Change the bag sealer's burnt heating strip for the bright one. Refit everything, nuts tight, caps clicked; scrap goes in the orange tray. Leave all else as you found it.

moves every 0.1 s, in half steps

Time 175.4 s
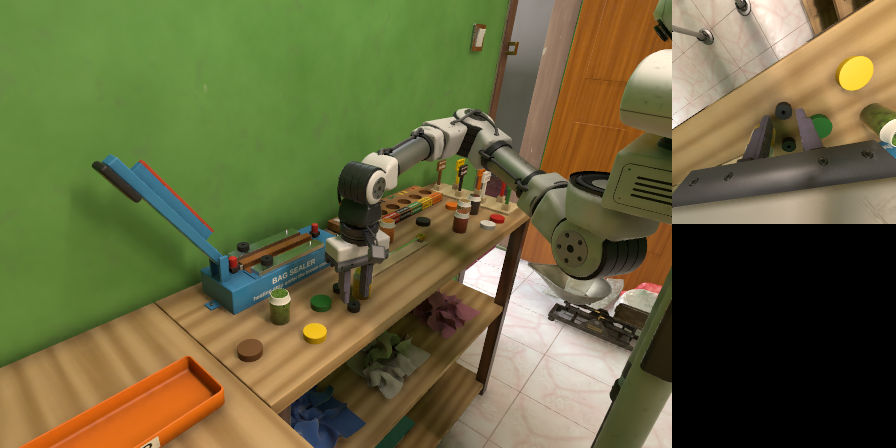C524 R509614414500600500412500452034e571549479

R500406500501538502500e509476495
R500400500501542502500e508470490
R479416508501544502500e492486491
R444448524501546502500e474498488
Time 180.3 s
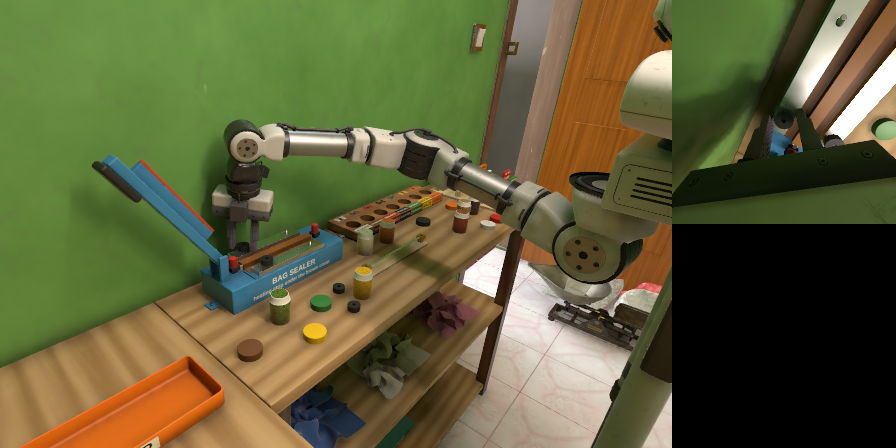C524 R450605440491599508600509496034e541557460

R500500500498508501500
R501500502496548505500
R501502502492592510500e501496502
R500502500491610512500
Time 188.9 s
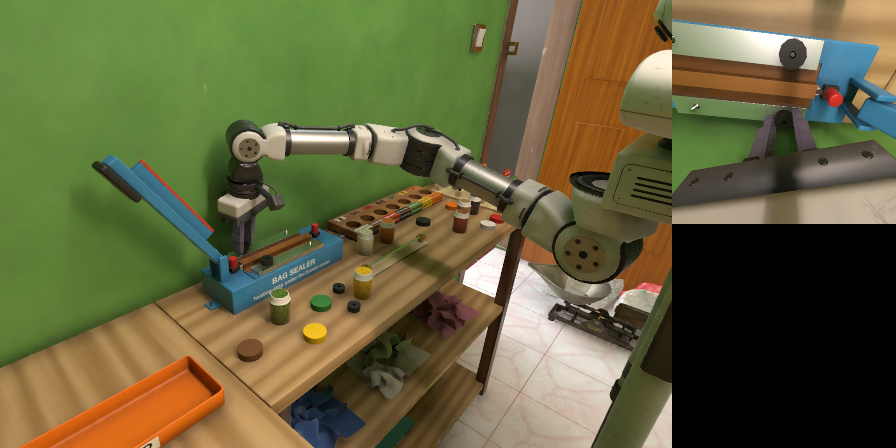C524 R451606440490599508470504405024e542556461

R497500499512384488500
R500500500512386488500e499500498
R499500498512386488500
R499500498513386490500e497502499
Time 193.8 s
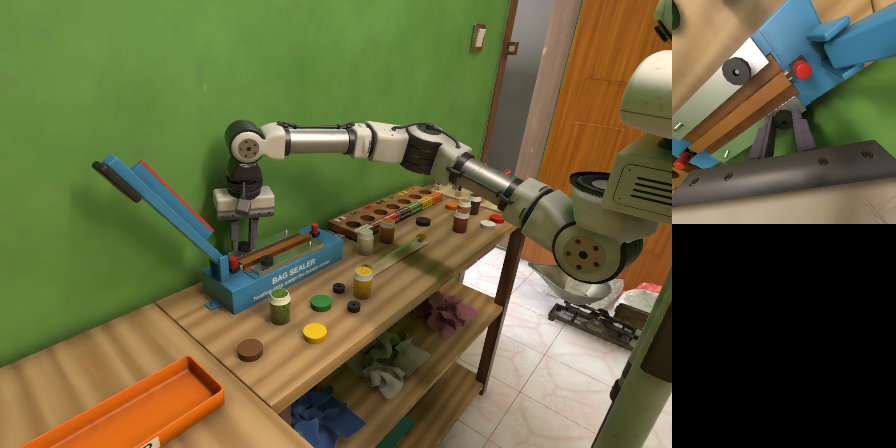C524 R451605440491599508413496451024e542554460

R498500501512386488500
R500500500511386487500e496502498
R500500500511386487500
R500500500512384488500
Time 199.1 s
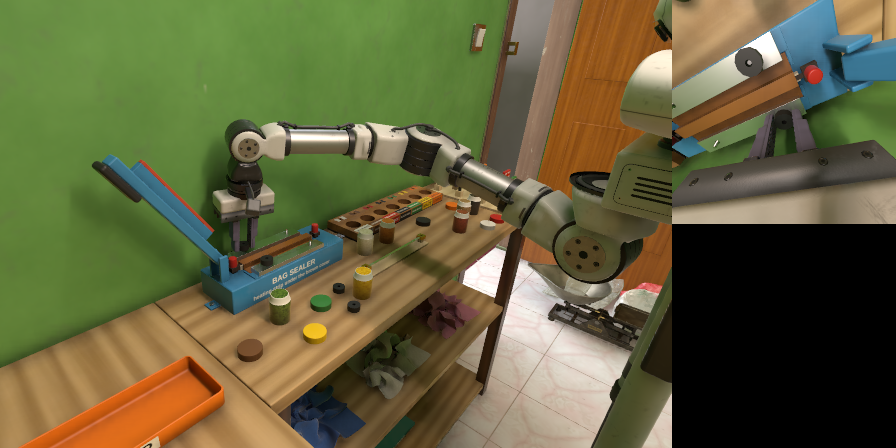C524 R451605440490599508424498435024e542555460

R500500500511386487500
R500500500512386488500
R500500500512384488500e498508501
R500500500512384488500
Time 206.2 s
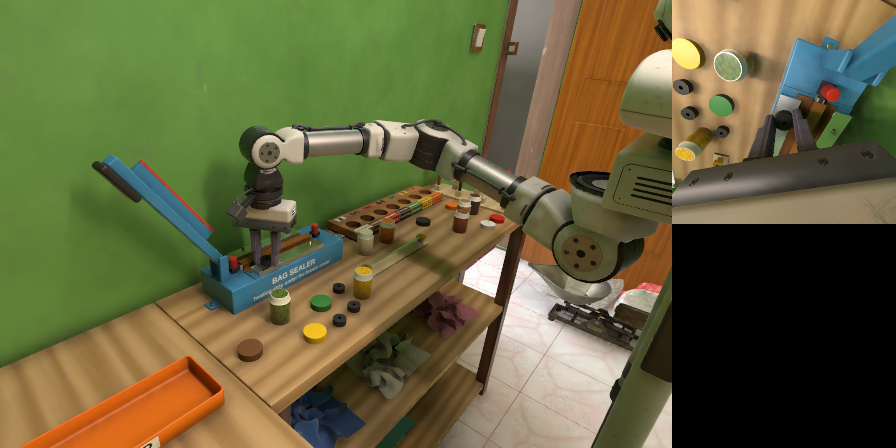C524 R465606427499600500400499508025e547553464

R498500501501384497500e497514502
R498500501500384496500
R498500501500384496500e496514500
R497500499501384497500
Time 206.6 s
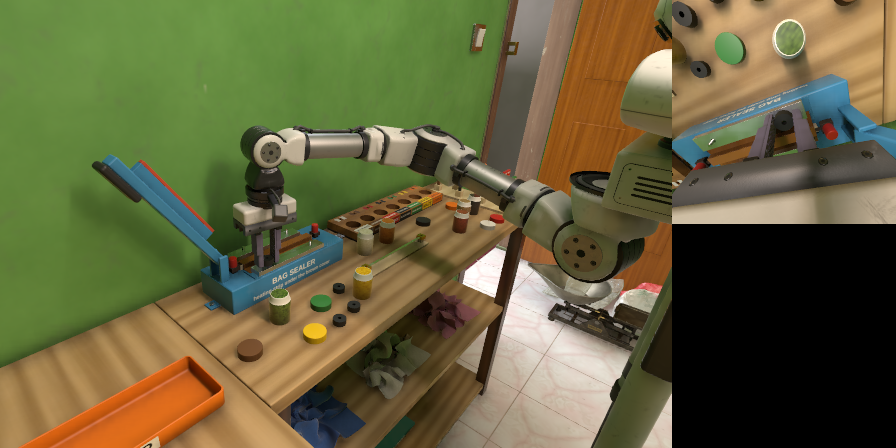C524 R465606427499600500430499429025e547556465

R497500499501384497500e495514499
R497500499502384496500
R497500499502384496500e492508495
R497500499501384497500
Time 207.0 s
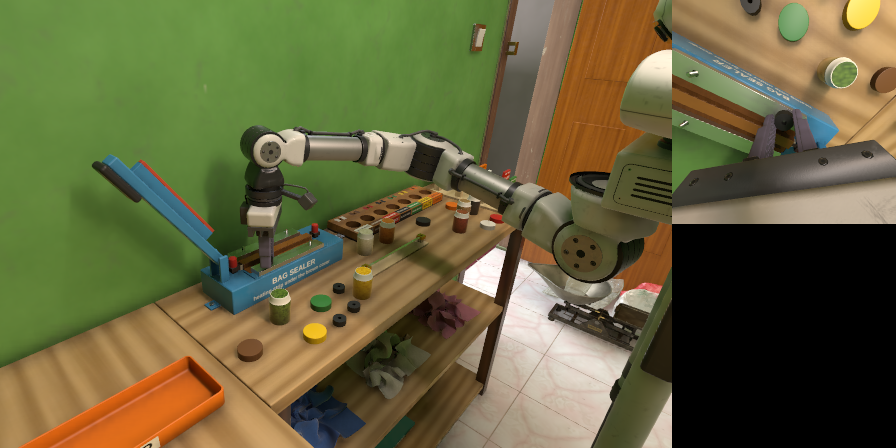C524 R465606427500600499509499400025e546560465

R497500499502384499500e497508499
R496500498502384499500
R498500497501384497500e496508498
R498500497499384498500
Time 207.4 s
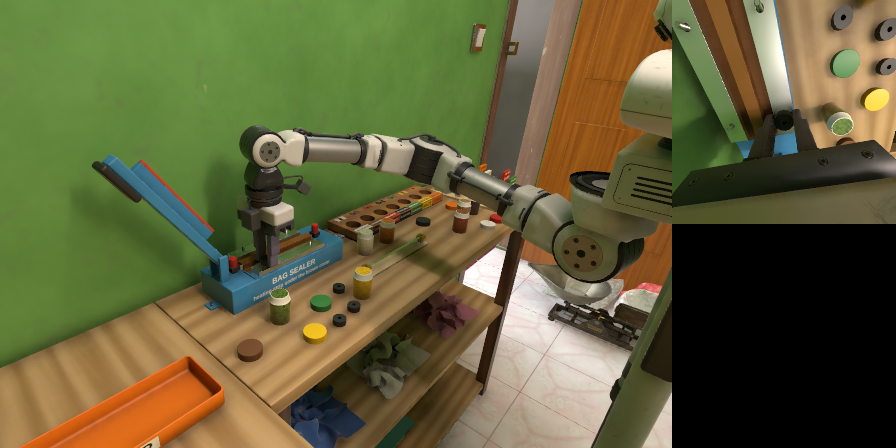C524 R465606427500600500582500443025e545562465

R498500497499384498500e497510499
R498500497499384498500
R498500497499384498500e496504498
R500500496500384496500
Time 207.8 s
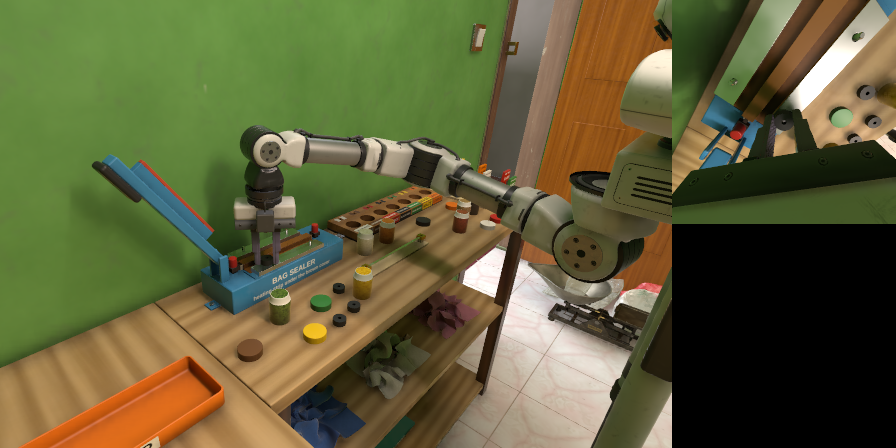C524 R465606427499600500597501526025e545564466

R500500496500384496500e495504496
R501500497500384496500
R501500497500384496500e495504496
R501500497501392497500
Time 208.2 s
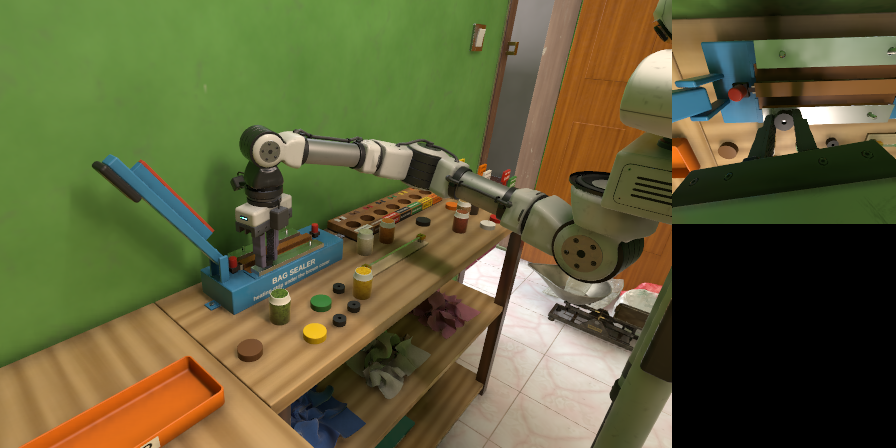C524 R465606427500600499542501591025e545565465

R501500497501432497500
hold
R501500497502496499500
hold
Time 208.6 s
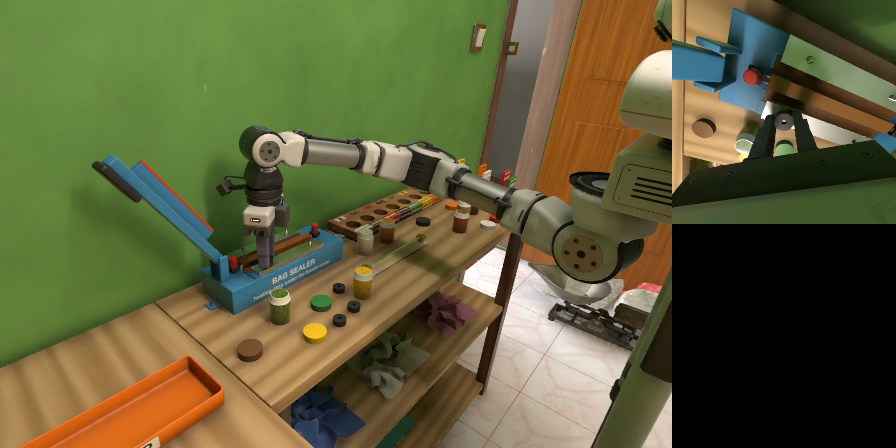C524 R465606427500600499513501599025e545566465

R501500497502500499510
hold
hold
hold
hold
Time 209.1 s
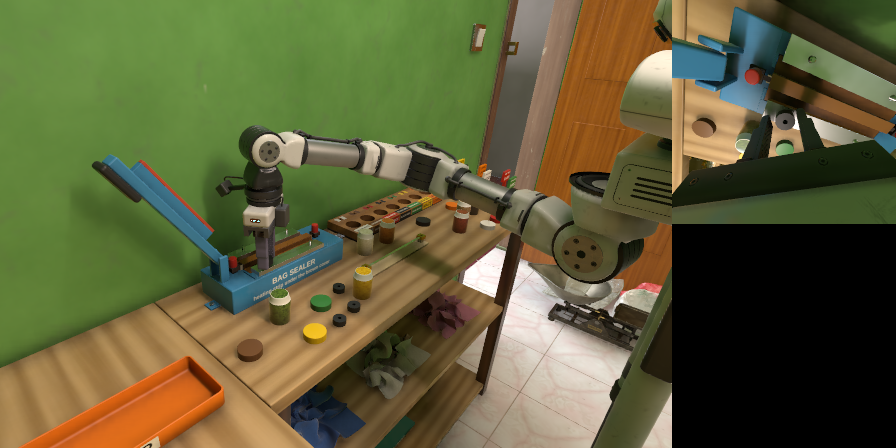C524 R465606427500600500513500599035e544566465

hold
R500500500500508500500
R500500500500548500500e503494501
R500500500500592500500
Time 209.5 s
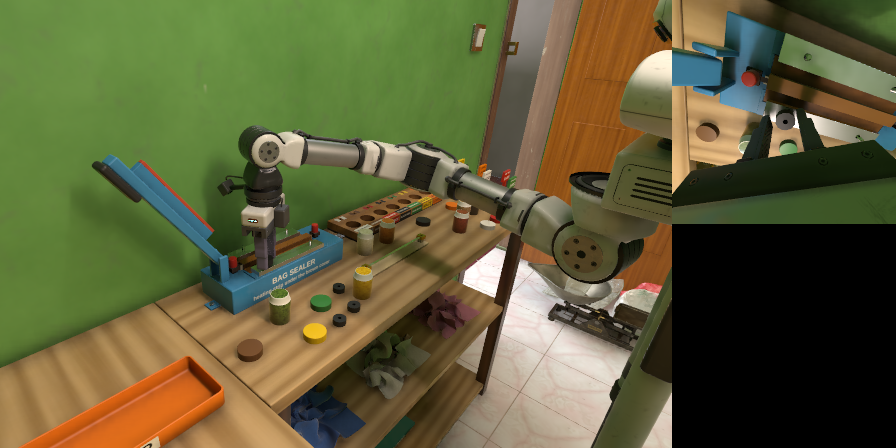C524 R465606427500600500528500596035e544565465

R500500500501612502500e503492501
R500500500501616502500
R498500501501616502500e503494501
R498500501499616503500e503490501
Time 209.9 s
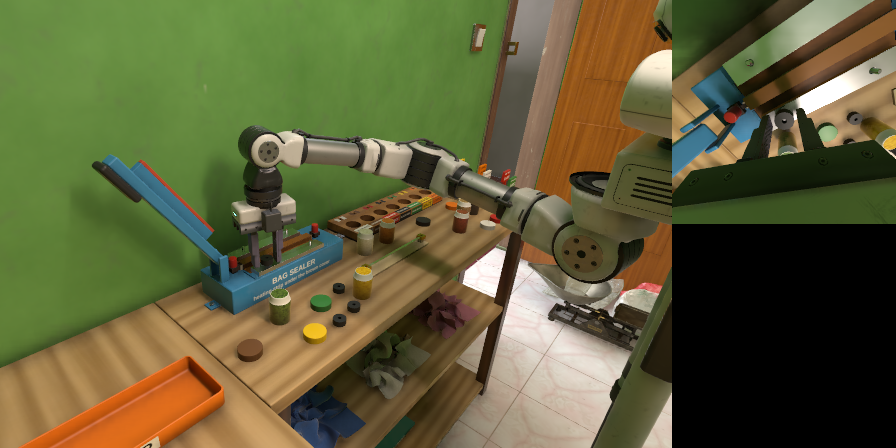C524 R465606427501600500591500541035e544564465

R500500500499616503500
R502500499501616502500e503492501
R500500500501614502500
R500500500499614503500e503488501
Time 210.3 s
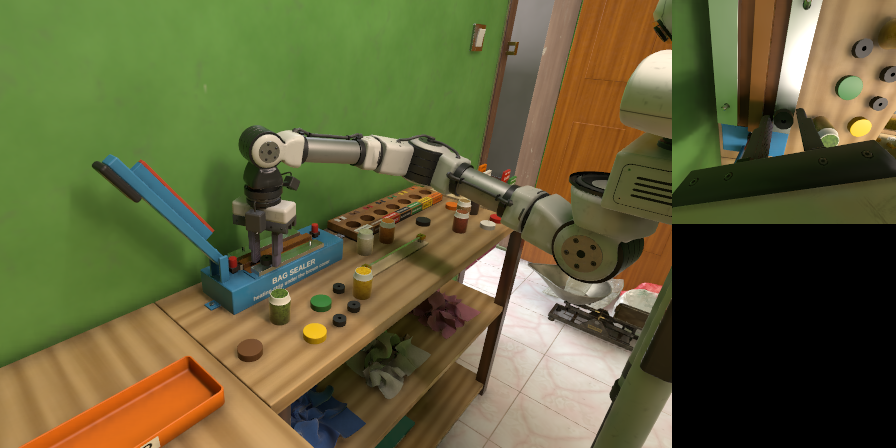C524 R465606427500600500590500457035e545562465

R500500500499616503500
R501498502501616502500e502488499
R500500500501616502500
R500500500499616503500e502486499
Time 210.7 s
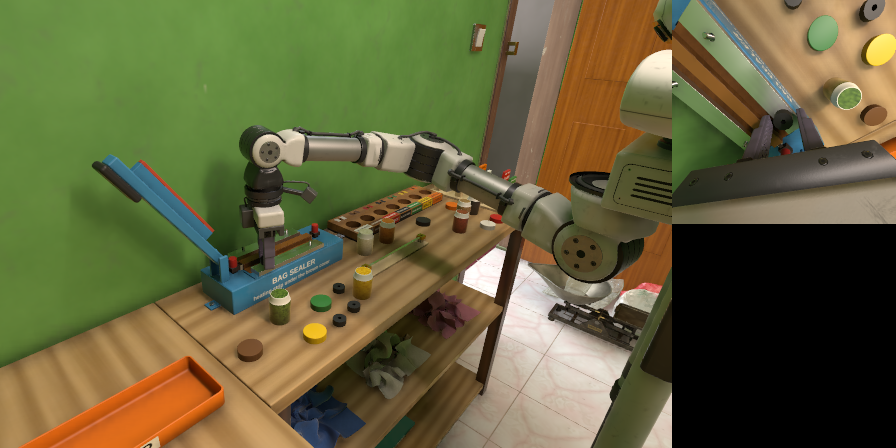C524 R465606427500600501525501403035e546560465

R500500500499616503500
R499498503499616503500e504486500
R500502500499616503500
R500500500499616503500e501486497
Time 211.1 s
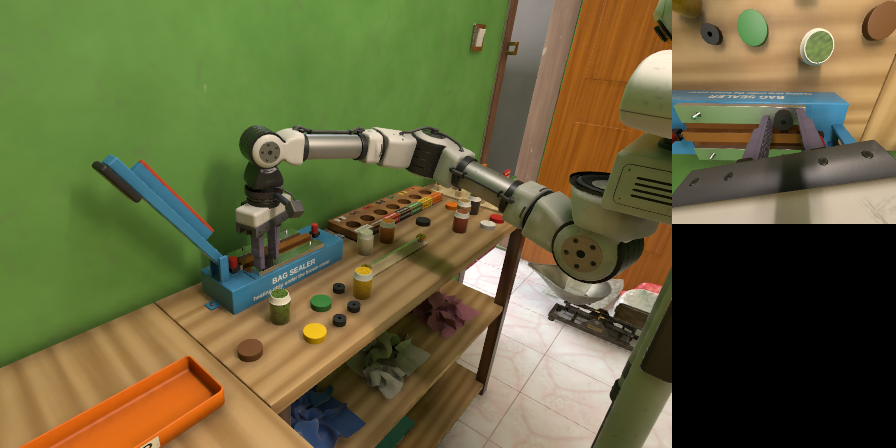C524 R465606427499600500442500419035e546557465

R500498500499616503500
R501498502499616503500e503482498
R501502502500616500500
R500500500501608502486e501482495
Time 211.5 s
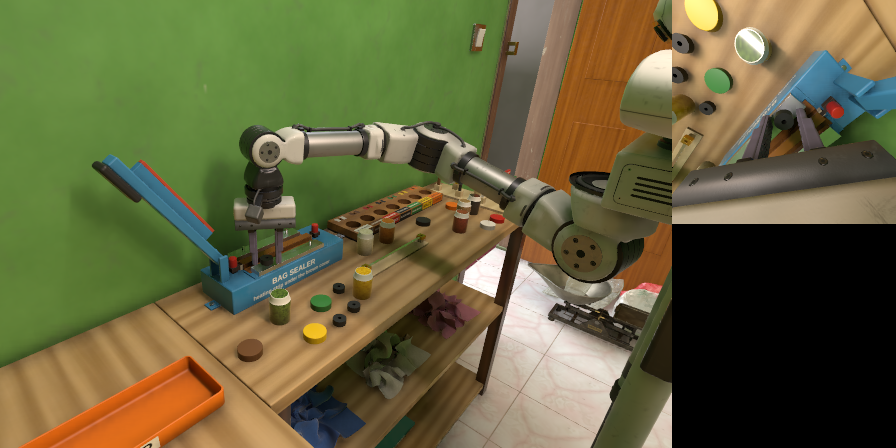C524 R465606427500600501400500492035e546554464

R499500498499566503500
R500500500498524501500
R500500500500504500500
R500500500
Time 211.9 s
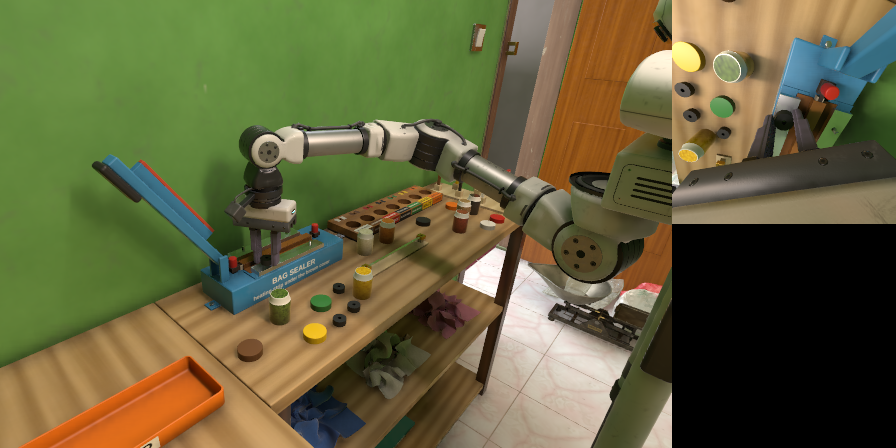C524 R465606427500600500403500522025e547553464

hold
R500500500500492500500
R500500500500450500500
R500500500499408498500e499510503
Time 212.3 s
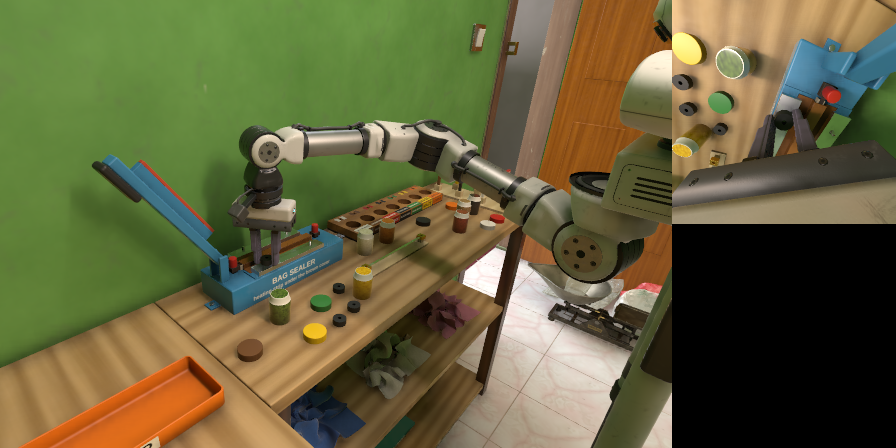C524 R465606427500600501400500507025e547554464

R500500500501388497500
R500500500501384497500e497514502
R499500498501384497500
R499500498501384497500e496512500
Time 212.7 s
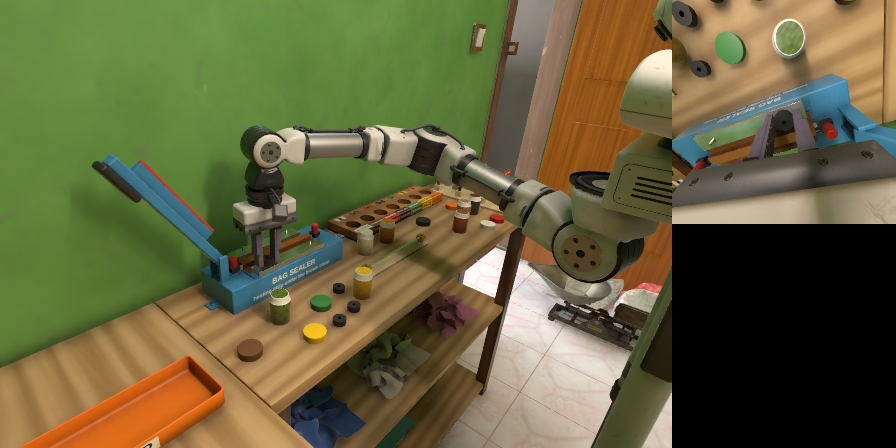C524 R465606427499600500429500429025e547557465

R497500499500384496500
R497500499500384496500e493512497
R499500498501384497500
R499500498500384500500e498510501
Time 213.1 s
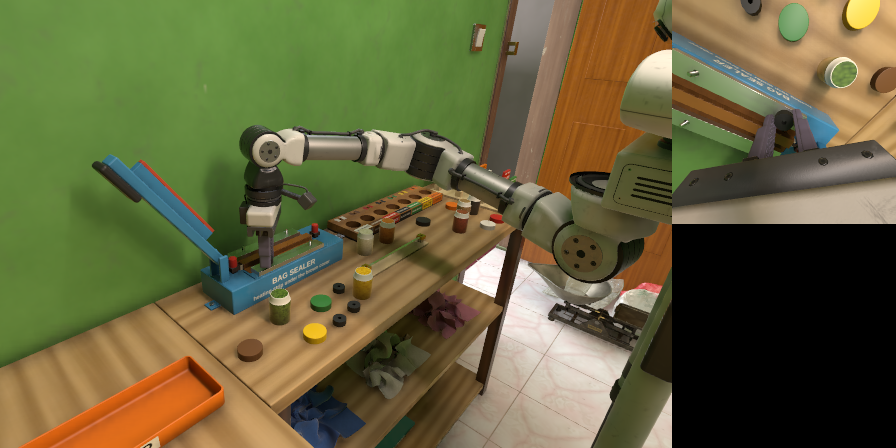C524 R465606427500600500509500400025e546560465

R499500498499384498500
R499500498501384497500e497510499
R499500498501384497500
R498500497499384498500e500506500
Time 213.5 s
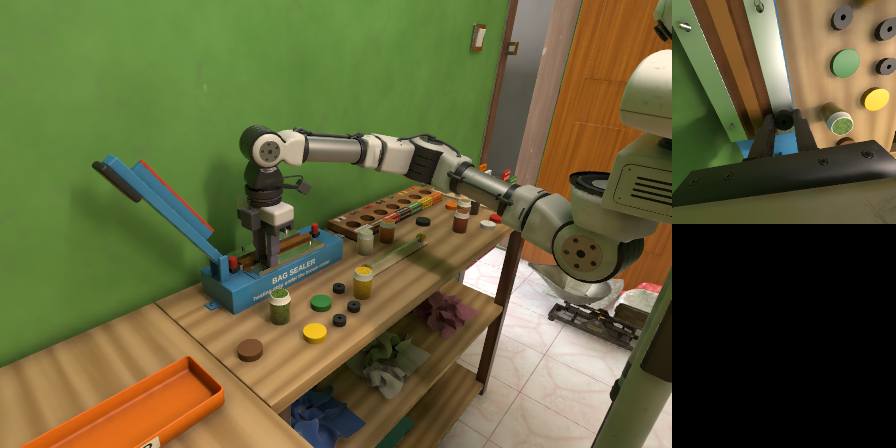C524 R465606427500600500582500443025e545562465

R498500497499384498500
R499500498499384498500
R499500498499384498500e497506499
R499500498501384497500
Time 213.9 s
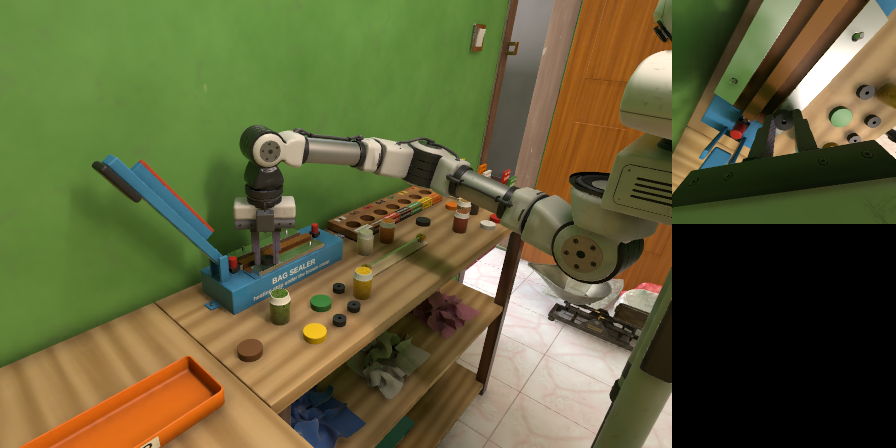C524 R465606427500600500597501526025e545564465

R499500498501384497500e496506498
R501500497500384496500
R501500497500384496500e495502496
R501500497501392497500
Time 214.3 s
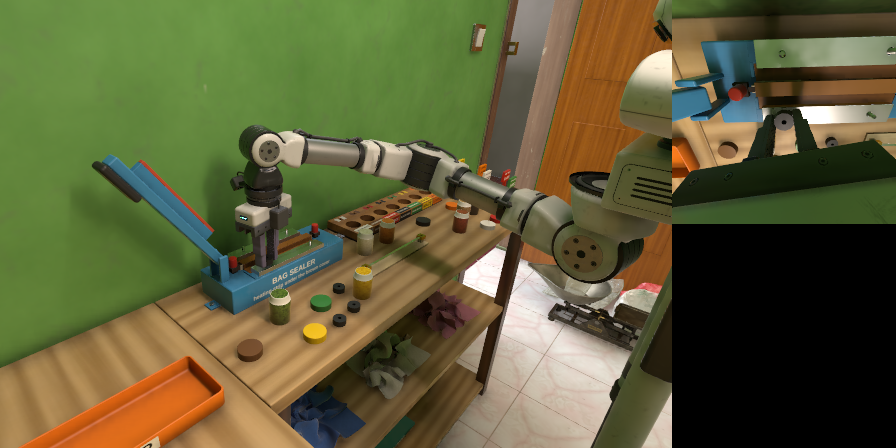C524 R465606427500600500542500591025e544565465

R499500498501432497500
hold
R499500498500496500500
hold
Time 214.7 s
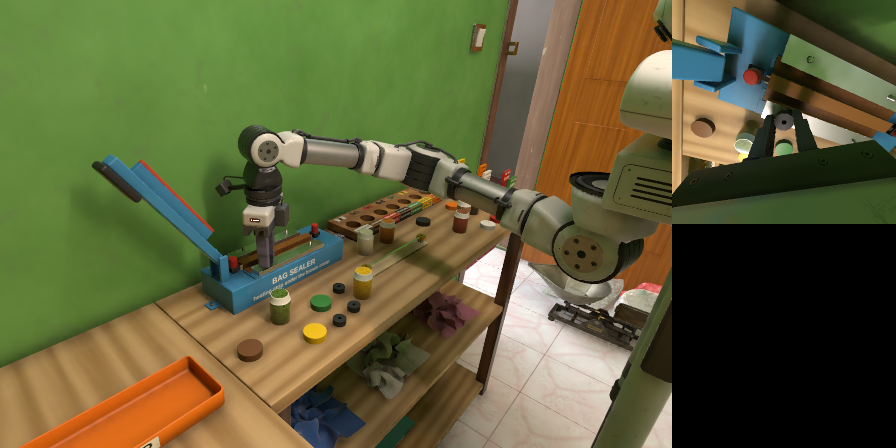C524 R465606427501600500513500599025e544566465

R499500498500500500510
R499500498500500500509
hold
hold
hold
